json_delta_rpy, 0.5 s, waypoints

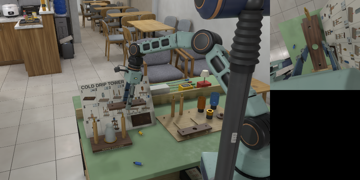R 446 481 226, -9 22 -97, 94 35 -1, 55. Base. Camera -659 359 805, 91 6 -41, 6 -100 -2

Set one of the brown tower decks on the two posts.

{"arm": {"position": {"x": -38.0, "y": 86.8, "z": -14.3}, "rotation": {"roll": 0.3, "pitch": -0.3, "yaw": -0.8}, "grip": 0.33}, "base": {"forward": -0.1, "left": -0.1, "turn_left": 0.0}}
